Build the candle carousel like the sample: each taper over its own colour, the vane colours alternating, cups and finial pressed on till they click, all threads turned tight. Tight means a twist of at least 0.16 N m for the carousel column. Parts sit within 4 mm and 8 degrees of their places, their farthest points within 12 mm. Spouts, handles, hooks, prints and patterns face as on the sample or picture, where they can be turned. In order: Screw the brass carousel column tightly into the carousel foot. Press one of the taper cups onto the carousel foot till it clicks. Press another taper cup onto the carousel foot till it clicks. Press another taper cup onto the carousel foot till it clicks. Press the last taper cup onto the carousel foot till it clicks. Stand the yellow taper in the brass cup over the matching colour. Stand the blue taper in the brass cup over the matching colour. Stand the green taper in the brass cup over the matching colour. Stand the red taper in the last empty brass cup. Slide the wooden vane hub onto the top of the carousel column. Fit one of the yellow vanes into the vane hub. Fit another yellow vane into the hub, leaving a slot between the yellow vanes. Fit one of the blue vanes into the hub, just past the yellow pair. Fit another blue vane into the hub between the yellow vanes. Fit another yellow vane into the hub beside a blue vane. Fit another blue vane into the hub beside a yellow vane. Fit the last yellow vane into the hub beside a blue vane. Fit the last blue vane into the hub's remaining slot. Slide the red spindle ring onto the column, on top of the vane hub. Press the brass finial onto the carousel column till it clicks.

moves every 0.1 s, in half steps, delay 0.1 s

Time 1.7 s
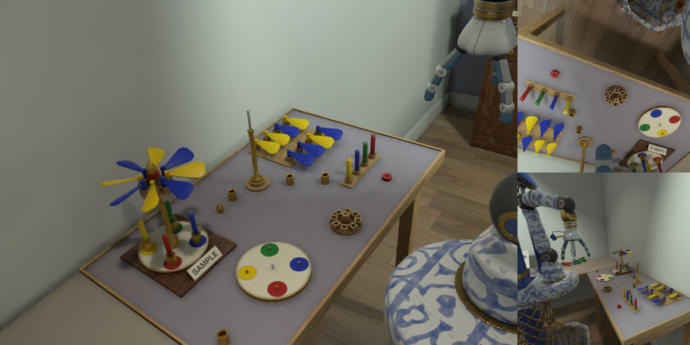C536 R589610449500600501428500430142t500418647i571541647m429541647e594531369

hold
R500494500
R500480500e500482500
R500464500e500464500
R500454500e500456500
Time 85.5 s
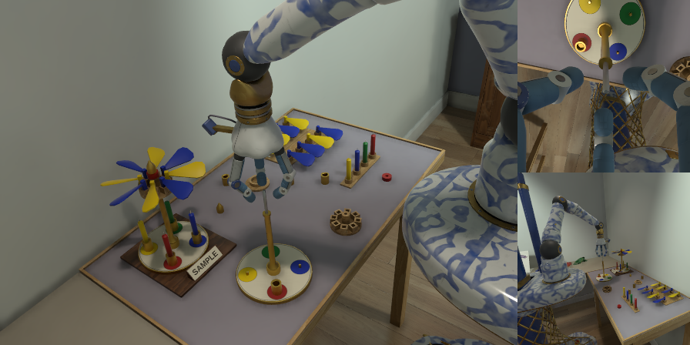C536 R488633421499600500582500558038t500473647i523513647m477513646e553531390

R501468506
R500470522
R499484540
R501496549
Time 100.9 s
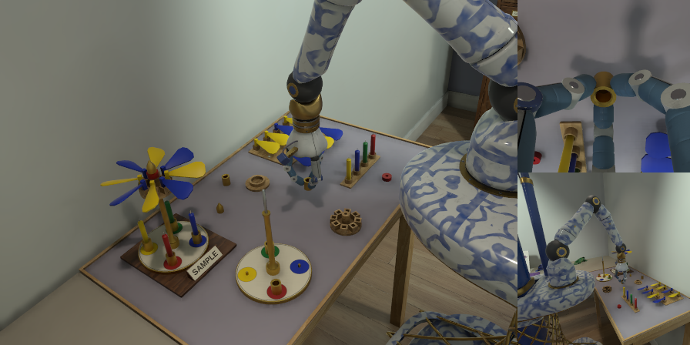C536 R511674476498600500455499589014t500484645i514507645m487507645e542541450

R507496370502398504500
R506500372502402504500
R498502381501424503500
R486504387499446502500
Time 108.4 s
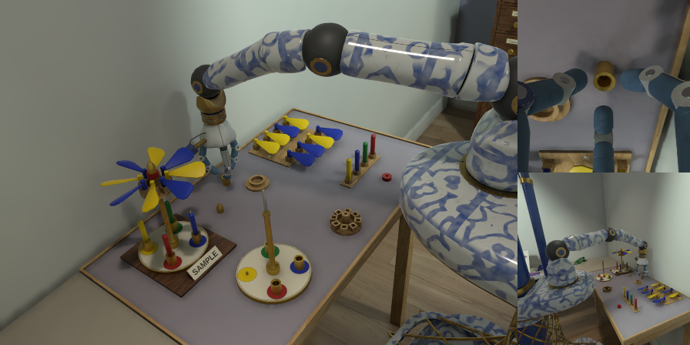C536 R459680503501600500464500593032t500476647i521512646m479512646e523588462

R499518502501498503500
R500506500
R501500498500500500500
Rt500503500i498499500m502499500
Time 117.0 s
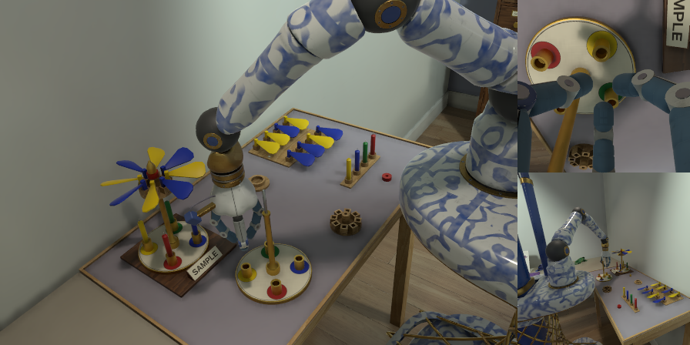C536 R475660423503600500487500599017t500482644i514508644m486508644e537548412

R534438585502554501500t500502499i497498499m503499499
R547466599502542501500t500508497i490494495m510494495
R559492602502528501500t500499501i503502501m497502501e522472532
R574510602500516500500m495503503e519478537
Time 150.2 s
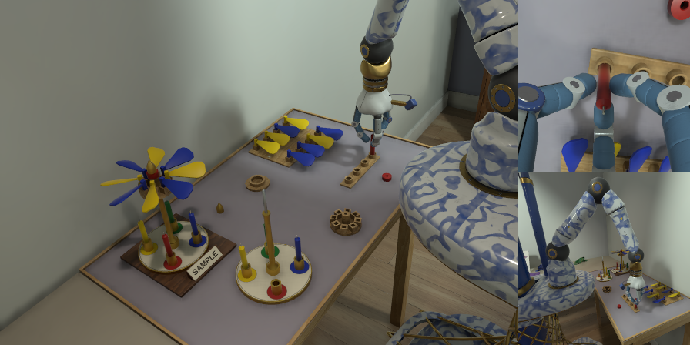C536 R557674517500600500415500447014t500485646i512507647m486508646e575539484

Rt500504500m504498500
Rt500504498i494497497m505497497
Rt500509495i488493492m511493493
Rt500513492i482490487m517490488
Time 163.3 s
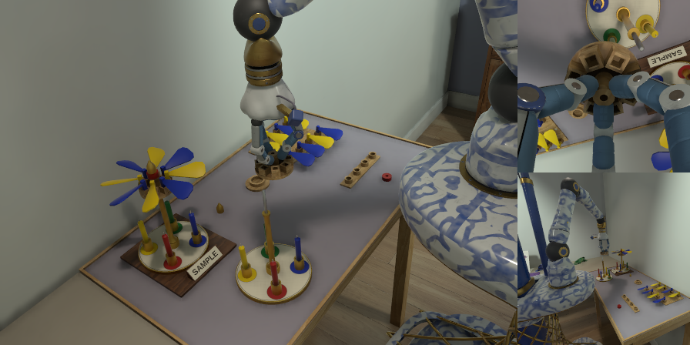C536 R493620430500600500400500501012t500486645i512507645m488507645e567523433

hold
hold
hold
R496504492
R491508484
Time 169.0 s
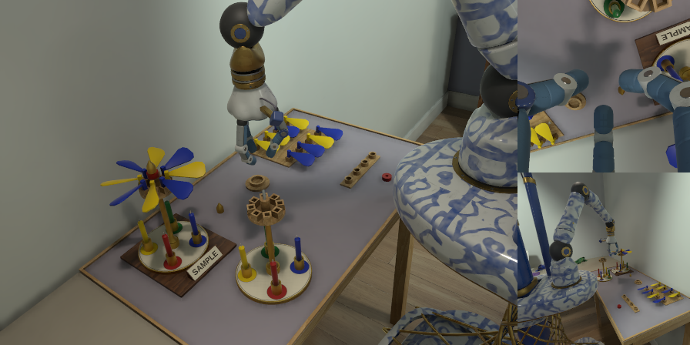C536 R485630447500600500400500501030t500477647i520512646m480511646e557527441

hold
hold
hold
hold
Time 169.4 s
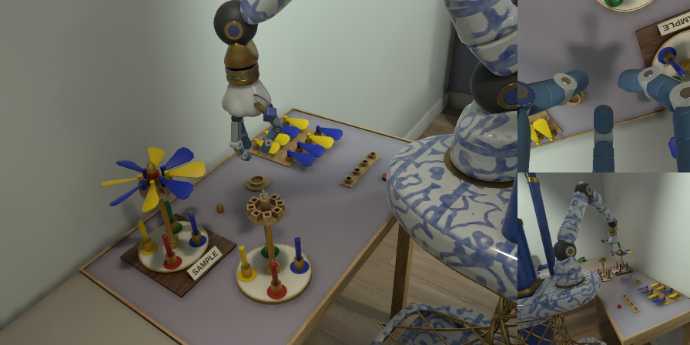C536 R483630450500600500400500501030t500477647i520512646m480511646e554527445

hold
hold
R501500503t500501500
R499508519500498500500t500505500i496498500m503498500
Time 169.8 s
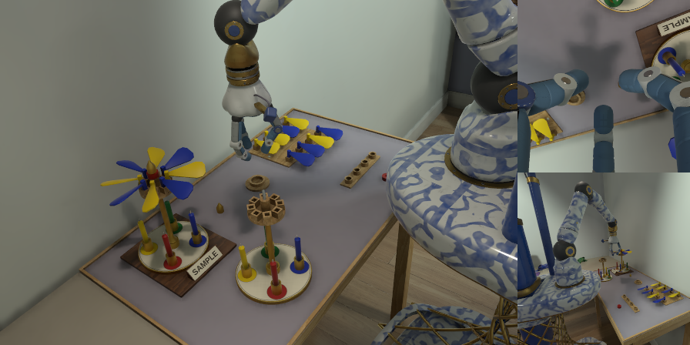C536 R483630450500600500400500501030t500477647i520512646m480511646e554527445

R498518539500490500500
R497528570500466500500i496498500
R495536593500442500500t500502499i498499499
R495538608500420500500t500506497i493496496m507496497
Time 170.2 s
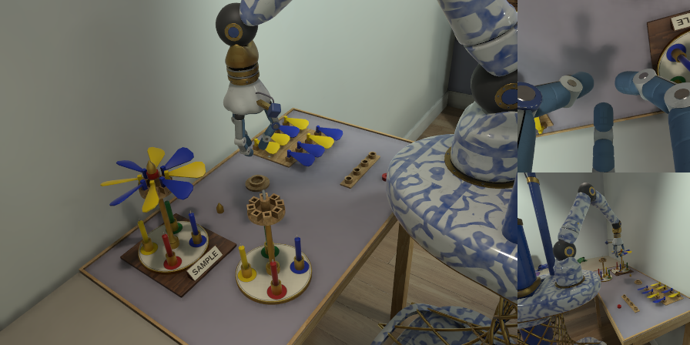C536 R483634461500600500401500484022t500482647i516510646m483510646e552528449

R496536618500404500500t500501500i499499500m501500500
R495534619500396500500t500505499i494496498m506497498
R495534619500396500500t500508497i490494495m510495495
R495536619500396500500t500497501i502501501m499501501
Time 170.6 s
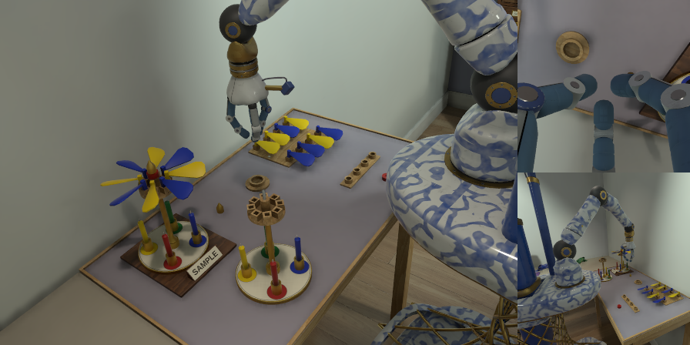C536 R482642487500600499436500423013t500486645i512507645m487508645e548535465

R495540615501398503500i506503503m496502503
R495546612501396503500m493504504
R492552613502396501500
R491560607502396501500
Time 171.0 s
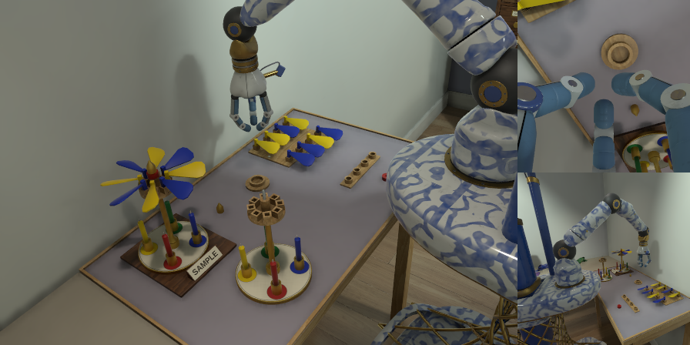C536 R481652512500600499508499400018t500482646i515508646m485509646e547547483

R492566603502398501500
R493568594502414501500
R492568581502432501500
R493556558502460501500
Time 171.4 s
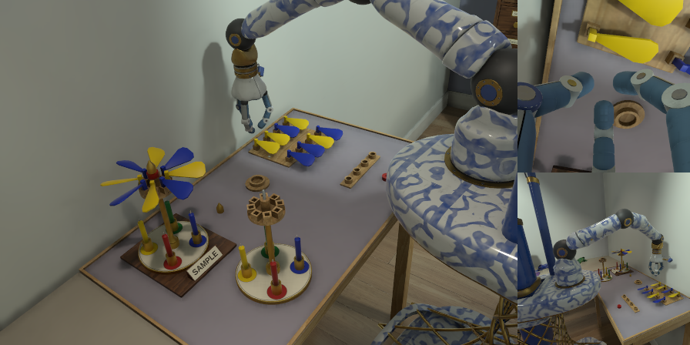C536 R479666533501600499569499428020t500482647i516509647m485509646e545568498

R494538534502482501500
R497518515
hold
hold
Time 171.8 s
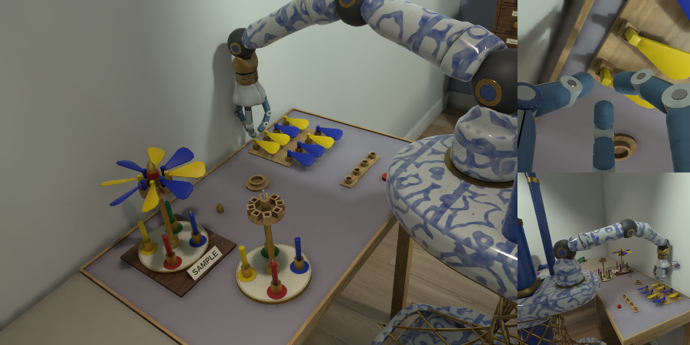C536 R479673540500600500578500438020t500482647i516509647m485509646e543580502

hold
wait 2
R498498499
hold
hold
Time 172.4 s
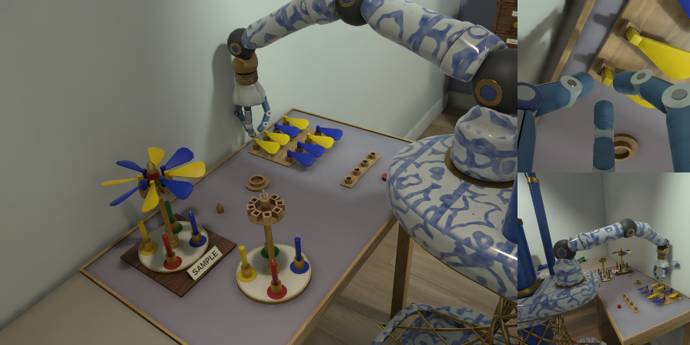C536 R478673540500600500578500438020t500482647i516509647m485509646e543579502

hold
R499518497
R501534496
R501534496
R499526497
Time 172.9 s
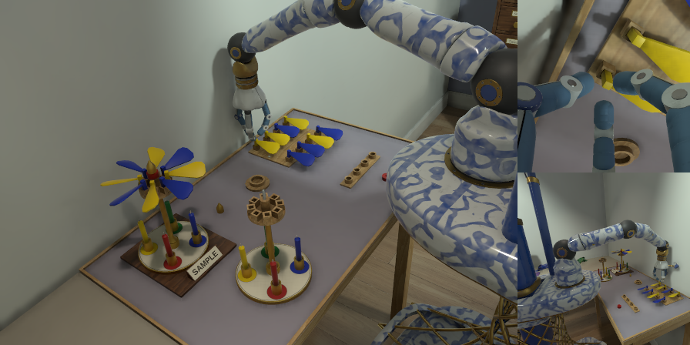C536 R478677539500600500578500438020t500482647i516509647m485509646e543581502

R500514500
hold
R502500501
Rt500503500i498499500m502499500
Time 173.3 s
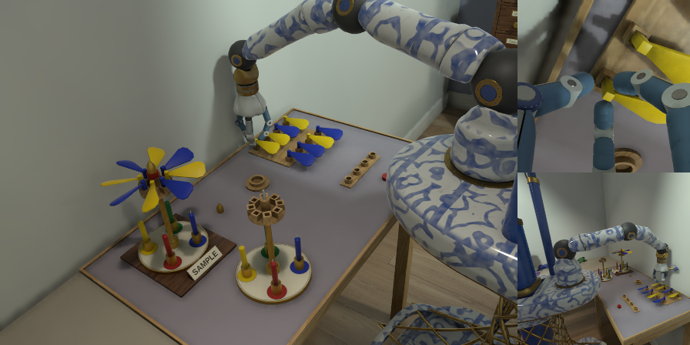C536 R478680539500600500578500438020t500482647i516509647m485509646e542584502

Rt500505500i496498500m504498500
hold
Rt500505500i495498500m504497500
Rt500505500i495498500m504497500
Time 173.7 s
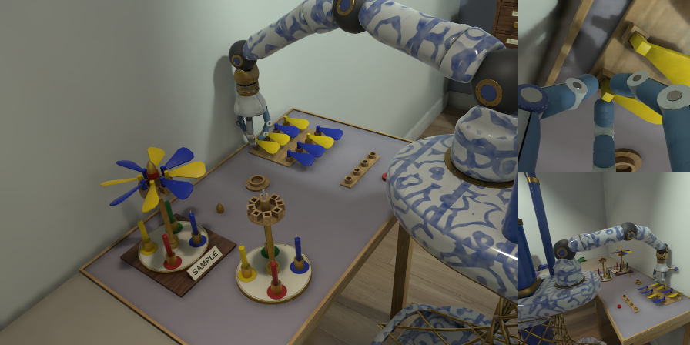C536 R478680539500600500578500438012t500486647i513507647m488507647e542583502

Rt500505500i495498500m504497500
Rt500505500i500500499m501500500
Rt500505500i500500499m500501499
Rt500501499i496498498m504499498
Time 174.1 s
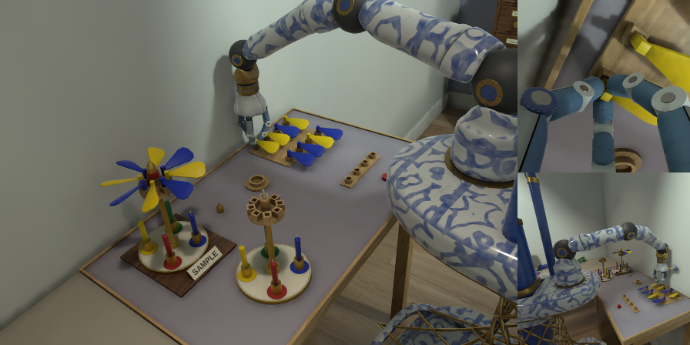C536 R478680539500600500578500438006t500492647i511506647m489506647e542583502

Rt500503498i491495497m509495496
Rt500505496i487493494m513493494
Rt500506496m512494494
Ri488496494
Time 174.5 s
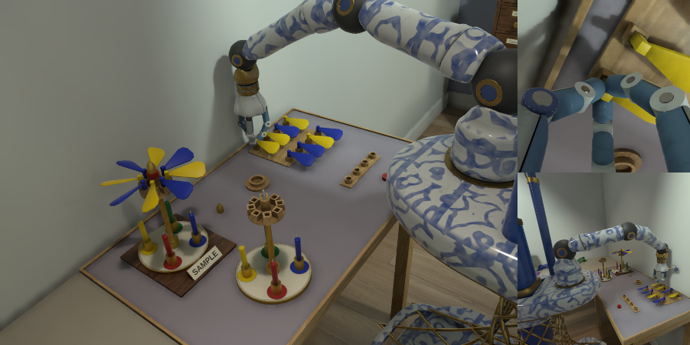C536 R478680539500600500578500438003t500493646i510504647m490504647e542583502

hold
hold
R500480500
R498460499
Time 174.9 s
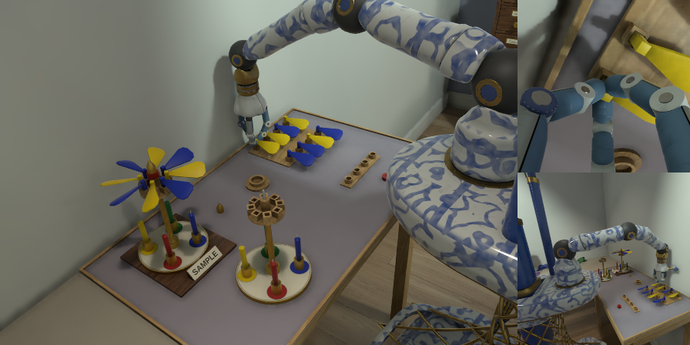C536 R478680539500600500578500438002t500493645i509504647m490504647e542583502

R501454496
R503458488
R507454464
R509448436
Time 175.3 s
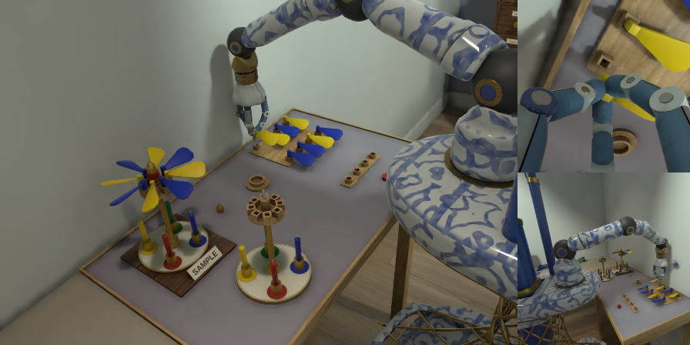C536 R479671537500600500578500438002t500493645i509504647m490504647e544577501

R512442410
R515440392498504499500
R516440383498526499500
R514440382498552499500
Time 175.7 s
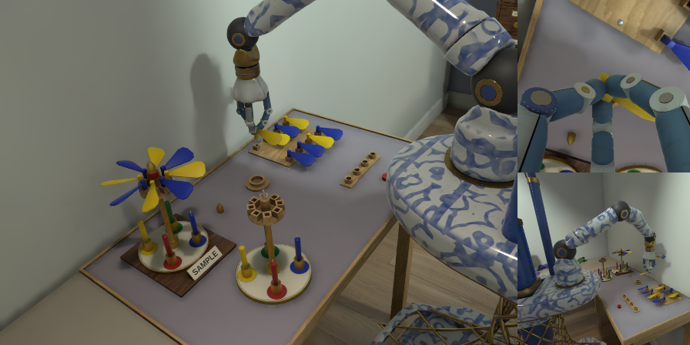C536 R481658517500600501576501435002t500493645i509504647m490504647e548558495

R511442380498576499500
R509446379499592497500
R507448375499602497500
R504452375499604497500t500505498i488497494m512496494
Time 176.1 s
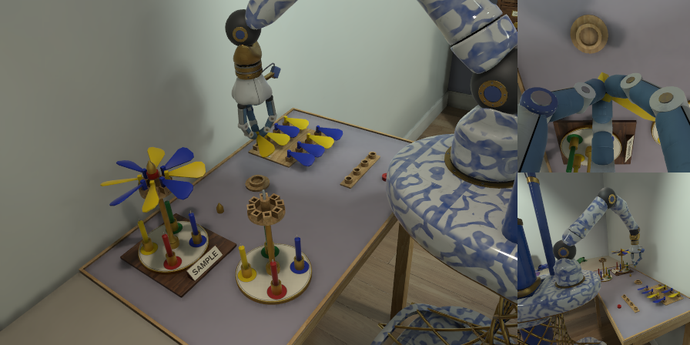C536 R483646491500600501527501404002t500493645i509504647m490504647e550541479

R501456376501602498500
R501458373501604498500
R498460369501604498500
R495464371501602498500
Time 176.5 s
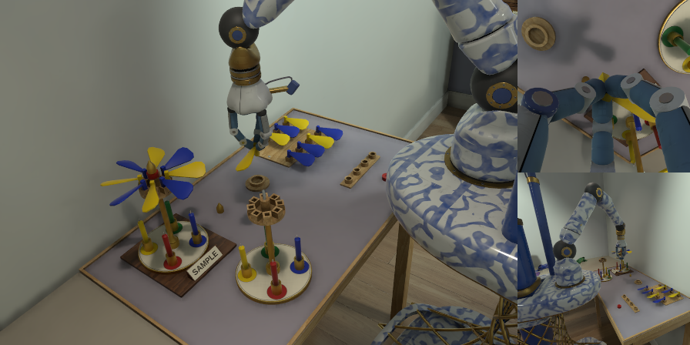C536 R484638467501600501461501408002t500494646i509504647m490504647e552531460

R492470372501600498500
R492474372501600498500
R492482379500584500500
R492492393500562500500
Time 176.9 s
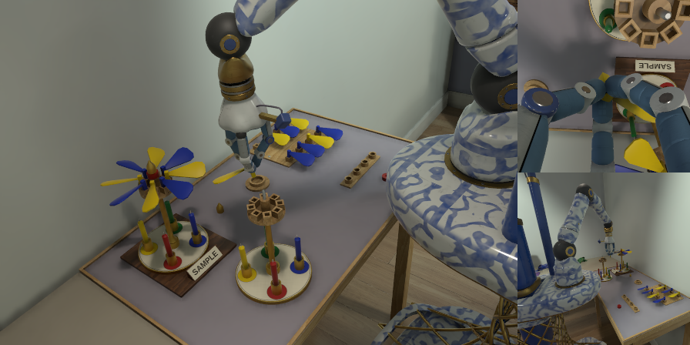C536 R482630436503600501406503467002t500494646i509505647m490504647e552528445

R493504421500538500500
R495512453500516500500
R496508481
R501504496
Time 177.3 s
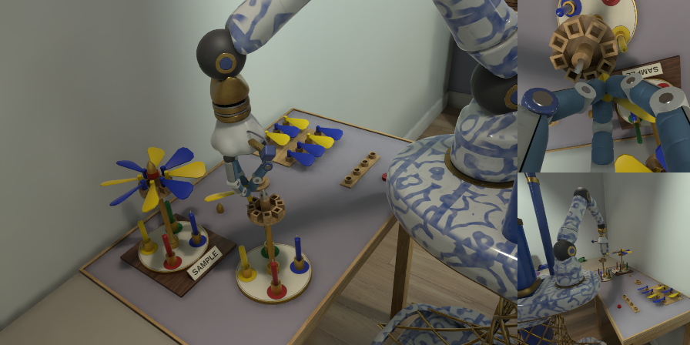C536 R481631421503600501400503491002t500494646i509505647m490504647e549530437

hold
hold
hold
Rt500504498i487497494m513497494
hold
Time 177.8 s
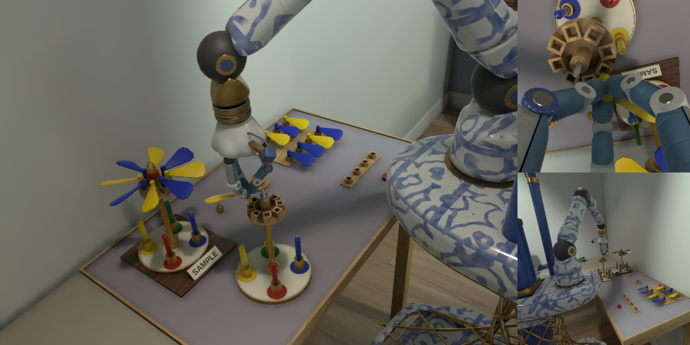C536 R481632421503600500400503491002t500494646i509505647m490504647e549530437

R501500503
Ri487497493
Rt500503498
hold
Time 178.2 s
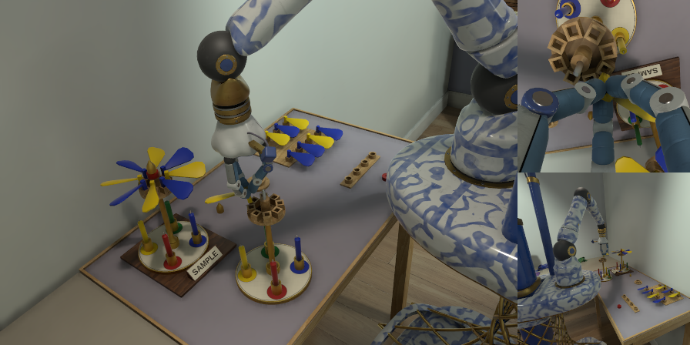C536 R481632421503600500400503491002t500494646i509505647m490505647e549530437

hold
R500502500499498502500
R501506498
R501508498499498502500
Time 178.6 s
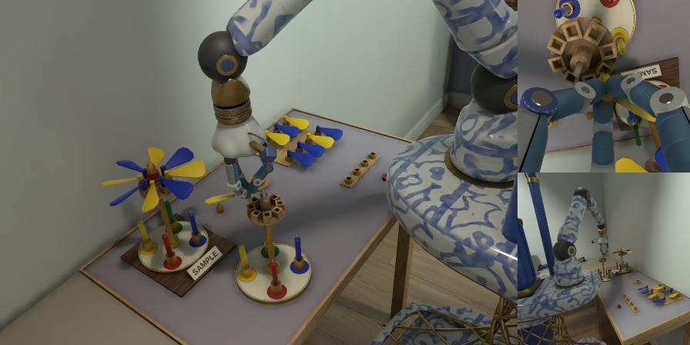C536 R481632421503600500401503490002t500493645i509505647m490505647e549530437

R501508498499498502500
R500508500499498502500
R500510500500498500500
R500512500501500496500m513497493
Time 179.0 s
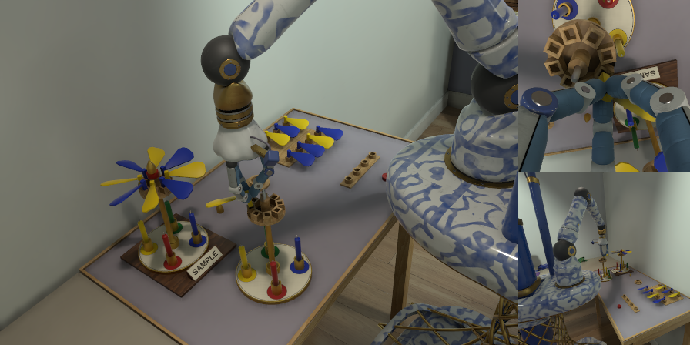C536 R481634421502600499401502488002t500493645i509505647m490505647e549530437

R498512499501500491500
R500508500501500491500t500503499
hold
hold
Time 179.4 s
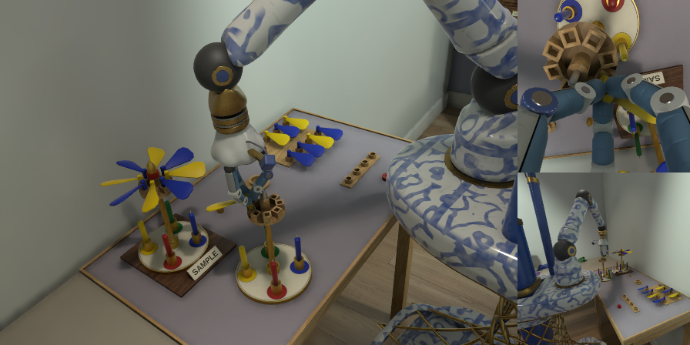C536 R481636421507600500401507488002t500494645i509505646m490505646e546532437

R500502500
Rt500502499i490498495m510498495
R500500500501500496500t500501500i497499499m503499499
R502498501501500491500t500499500i501500500m499500500
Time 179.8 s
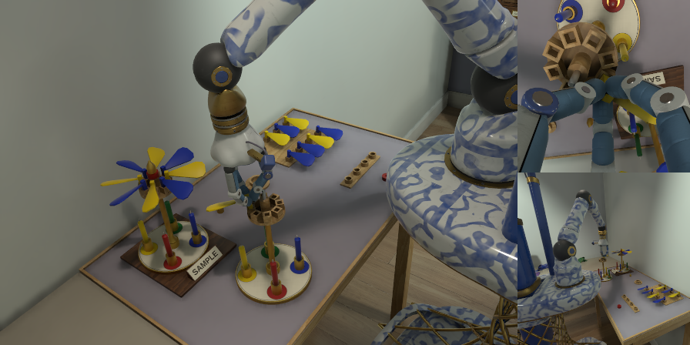C536 R481636421507600500401507488002t500494646i509505647m490505646e545532437

R499500502502500489500i501501500m499501500
R497500501502500489500t500498500i501501500m499501500
R496500499502500489500t500497500i502501500m498501500
R496498499502500489500t500493500i504503500m496503500
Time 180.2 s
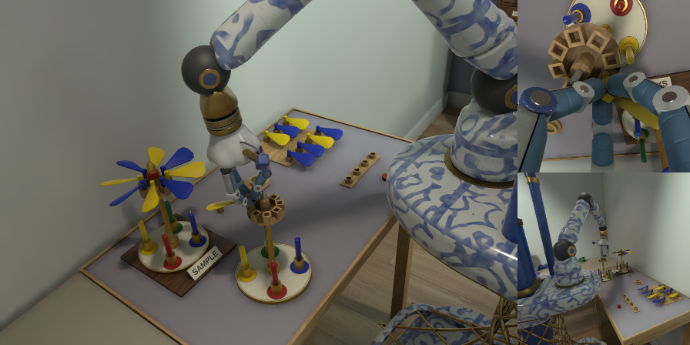C536 R481636421515599501402515489006t500492646i511506647m488505647e542535437

R494496498t500493500
R496492499i502502500m498502500
R497482501t500497501m500501500
R500474500499500504500t500502501i497498500m503499500
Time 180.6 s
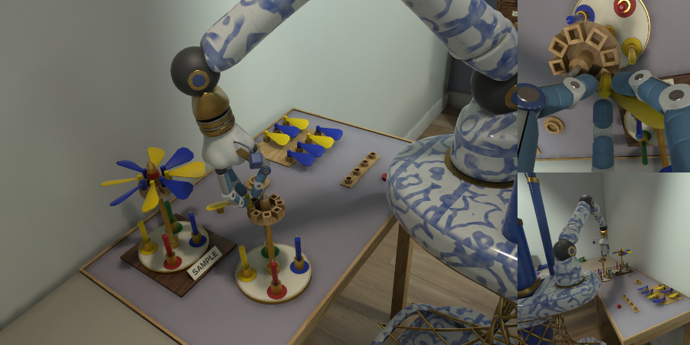C536 R480634421519598502402519489016t500485646i514508647m485508647e540537436

R503480499500500507500t500504501i495497500m505498500
R504492501499500509500t500505500
R504500501497500508500t500506500i495497500m505497500
R502504501498500506500t500506500i495497500m505497500
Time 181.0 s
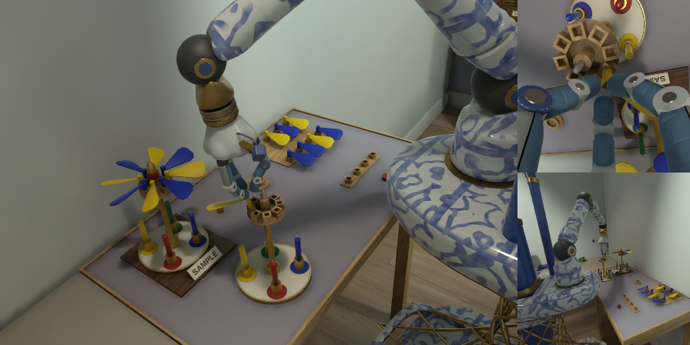C536 R480631421513599501402513489008t500489647i510506647m489506647e543534436

R503510502499500504500t500505500i495497500m505497500
R504518501501500503500t500505500i495497500m505497500
R504522501t500504498i495497497m505497497
R504524501t500505497i494497496m506497496
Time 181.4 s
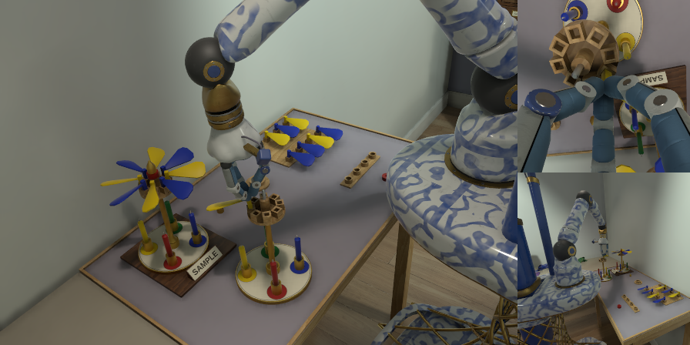C536 R481633421510599501401510489000t500493648i507503648m492504648e545533437

R503520502
hold
hold
hold
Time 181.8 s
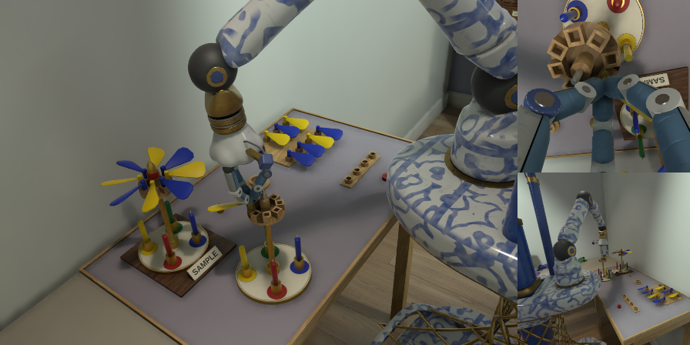C536 R481635421510599501401510489000t500493647i508503647m492503647e544533437

R502488501
R501470503
R499462516500502500500
R494466537500510500500
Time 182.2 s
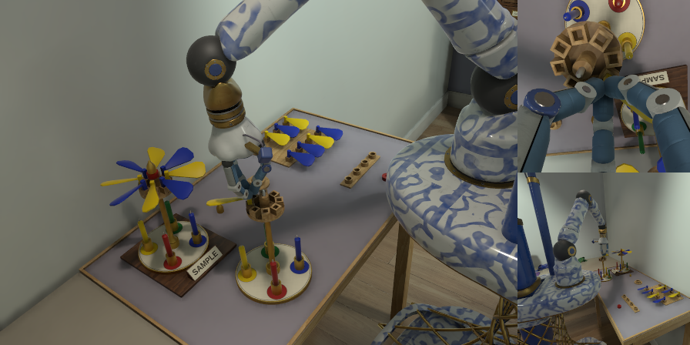C536 R481631421510599501401510489000t500493647i507504647m492504647e545532437

R491480571503530502500t500501499i497499498m502499498
R490494597506552502500t500493499i504503499m496502499
R493504611508576503500t500489500i509505500m492504500
R496510610508592503500m492505500
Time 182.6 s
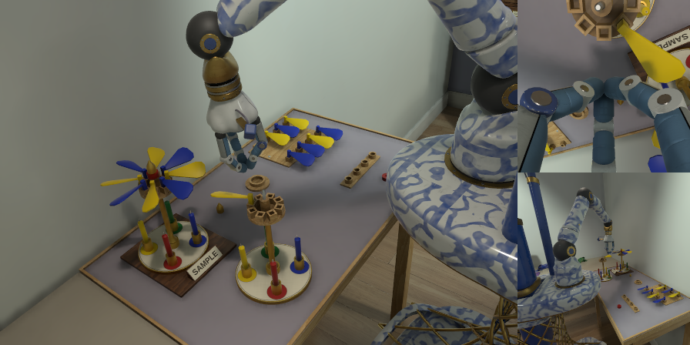C536 R480628438510600501402509518003t500490646i508505646m492505646e547531441

R500514608509600504500
R503518608509602504500
R505522604509600504500e487510513
R505524604509600504500e482514512
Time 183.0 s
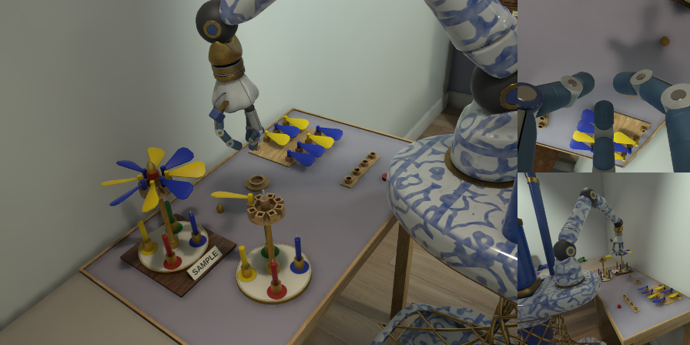C536 R480632462508600500441504581020t500482647i515509647m485509646e546532446

R504526602507600504500
R505528604507602504500
R507530605508602503500
R509532602508600503500
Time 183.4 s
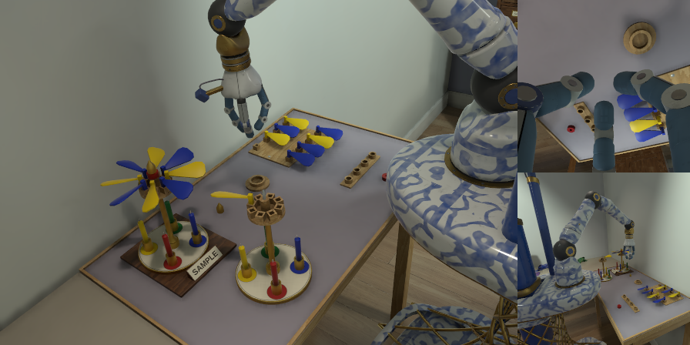C536 R481638485506600500514499599020t500482647i516509647m484509646e542536450

R508534599507600504500
R508536599505600503500
R508538599505600503500
R509542598505600503500
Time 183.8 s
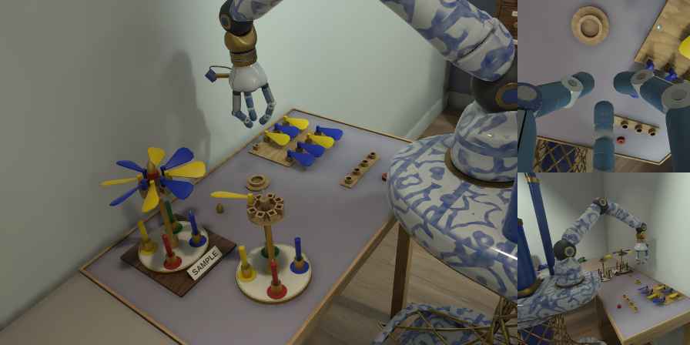C536 R483645507504600500578497562020t500482647i516509647m484509646e535544457

R509546598505602503500
R509550598503602502500
R508554597502602504500
R507558594502598504500
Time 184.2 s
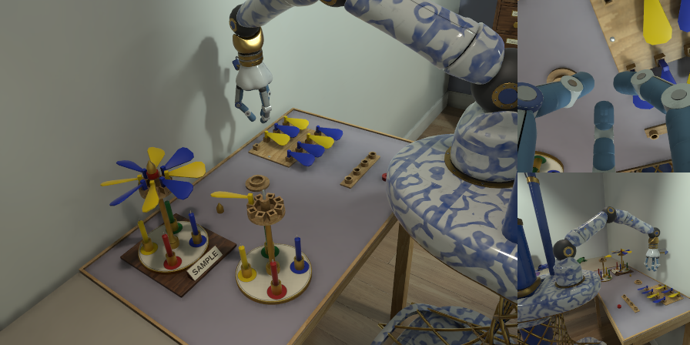C536 R485656528502600499599498490020t500482647i516509647m484509646e529557468

R506564588502580504500
R504568580503558502500
R503558557502532501500
R501540532502512501500
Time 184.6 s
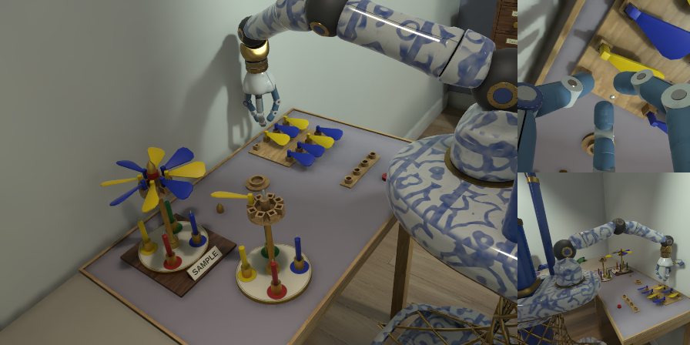C536 R486669547501600500580499440020t500482647i516509647m484509646e527576481

R498520513
R498506503
hold
hold
R501516498
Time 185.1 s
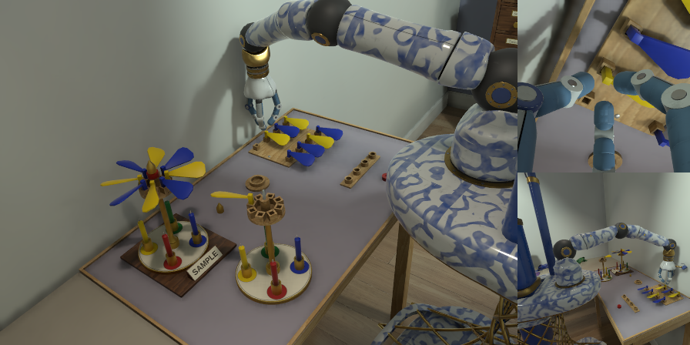C536 R486673549500600500579500438020t500482647i516509647m484509646e527582485

R501530498
R501532498
R498524499499502502500
R500514500
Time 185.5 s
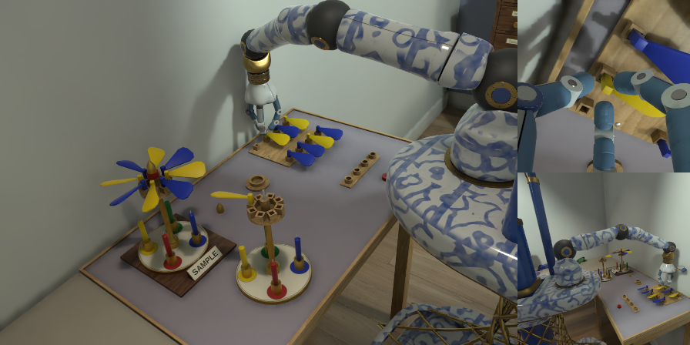C536 R486678549500600500579500438020t500482647i516509647m484509646e527585486

R502504501500500500500
hold
Rt500503500i497498500m501499501
R500500500t500506500i495497500m503498501
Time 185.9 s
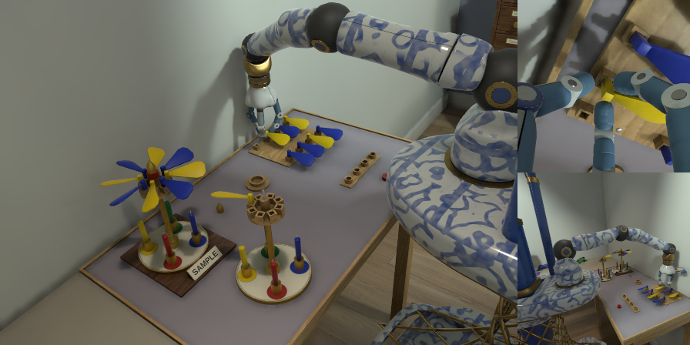C536 R486680549500600500578500438020t500482647i516509647m484509646e527586486

hold
Rt500506500i495497500m505497500
Rt500506500i495497500m505497500
Rt500505500i495497500m505497500
